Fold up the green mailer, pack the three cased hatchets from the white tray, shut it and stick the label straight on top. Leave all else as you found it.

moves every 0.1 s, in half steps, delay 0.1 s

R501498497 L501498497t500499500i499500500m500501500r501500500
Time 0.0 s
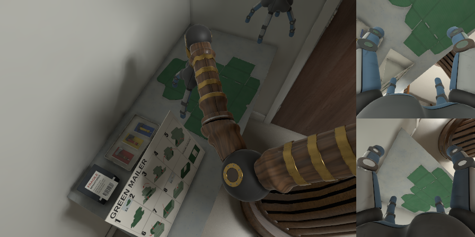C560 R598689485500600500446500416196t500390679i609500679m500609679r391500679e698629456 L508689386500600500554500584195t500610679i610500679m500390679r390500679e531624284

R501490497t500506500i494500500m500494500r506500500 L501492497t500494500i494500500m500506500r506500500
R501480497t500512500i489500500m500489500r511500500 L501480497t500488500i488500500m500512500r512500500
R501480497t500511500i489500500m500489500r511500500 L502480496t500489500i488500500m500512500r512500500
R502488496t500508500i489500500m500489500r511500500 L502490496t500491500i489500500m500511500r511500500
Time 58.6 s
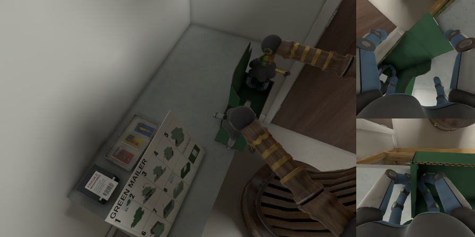C560 R587740437503600507405505468009t500484674i513503673m503512672r488495672e672653378 L553724370515591540457542420186t500603679i603500679m500397679r397500679e597650253

L511522528t500492500i491500500m500509500r508500500
L506510508500498506500t500489500i487500500m500513500r512500500
L501504499500498506500t500491500i488500500m500512500r511500500
L503504500t500494500i487500500m500513500r512500500
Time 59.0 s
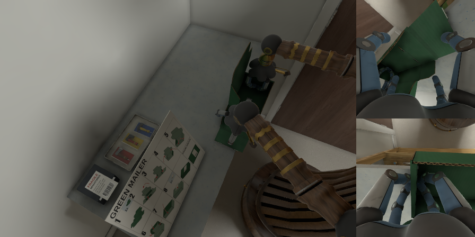C560 R587740437503600507405505468009t500484674i513503673m503512672r488495672e672653378 L554729375510592538457539419166t500593679i592500679m500408679r407500679e597652258

L501504501500498503500t500495500i487500500m500513500r512500500
L501504501499498504500t500495500i487500500m500513500r512500500
L503504500499498504500t500493500i487500500m500513500r512500500
L503504500499498504500t500492500i501500500m500513500r498500500
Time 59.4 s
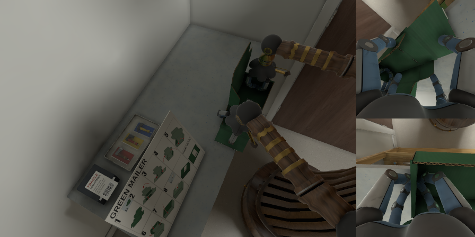C560 R587740437503600507405505468009t500484674i513503673m503512672r488495672e672653378 L554730375508592538457537418143t500586679i577500679m500423679r420500679e597651257

L501504499500500503500t500491500m500512500
L500504500501500501500t500490500m500512500r495500500
L501502501t500490500m500512500
L503502500t500491500m500512500
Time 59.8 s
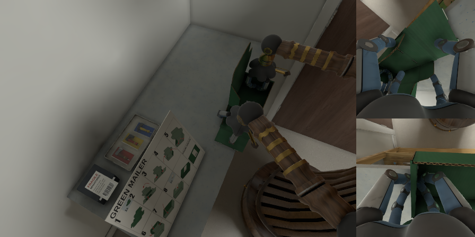C560 R587740437503600507405505468009t500484674i513503673m503512672r488495672e672653378 L554731375506592538457537418117t500574679i580500679m500438679r417500679e597651257

L503502500501500501500t500489500m500512500
L501502501t500488500m500512500
L501502501t500488500m500512500
L501502501t500488499m500512500
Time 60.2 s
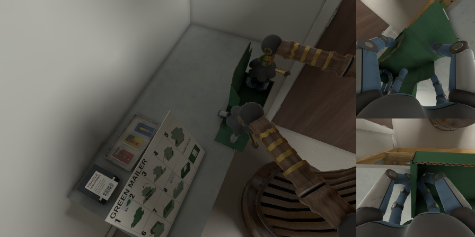C560 R587740437503600507405505468009t500484674i513503673m503512672r488495672e672653378 L555731375505592539457537418085t500558679i580500678m500454679r417500679e597651256

L503502503501500501500t500487499m500512500
Lt500488500m500512500
L503500503503500500500t500489500m500505500
L503500503t500489500m500505500
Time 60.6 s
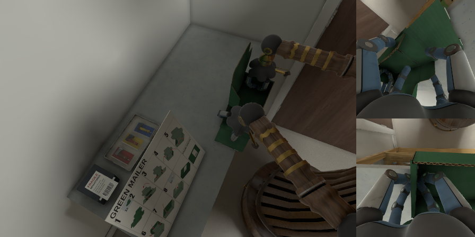C560 R587740437503600507405505468009t500484674i513503673m503512672r488495672e672653378 L555731376505592540456538418057t500543679i580500678m500467679r417500679e597651256

L503502503503500497500t500488500
L503502503503500497500t500499499i495500500m500504498r505500500
L503500506506500497500t500495496i481500500m500515493r519500500
L501496507507500496500t500487492i466500496m500527485r534500497
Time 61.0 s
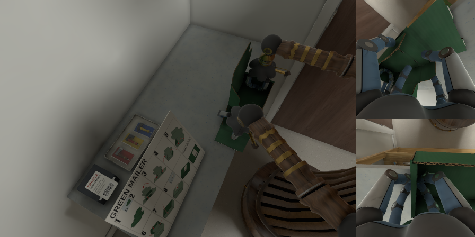C560 R587740437503600507405505468009t500484674i513503673m503512672r488495672e672653378 L555732377506591541457540419045t500535678i579500678m500471678r419500679e597651256

L503496508507500493500t500479489i458500492m500532480r542500493
L503496508506500494500t500485492m500521486
L501498504506500497500t500484495i474499492m500518493r526500492
Lt500488498i484499495m500511499r516499495
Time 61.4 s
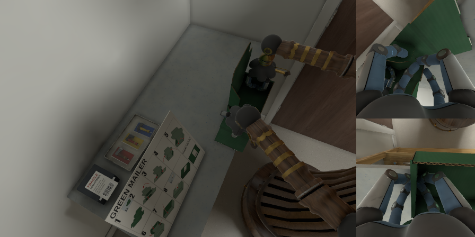C560 R587740437503600507405505468009t500484674i513503673m503512672r488495672e672653378 L556731378510588546459546421000t500516668i539501672m500501660r458501674e597651256

L501500499500500500500t500493500i498499500m500505502r502499500
L501498501t500498500i512499505m500499503r488499504
Lt500504503i522499508m500491507r478499507
Lt500510505i527499507m500483510r473499506
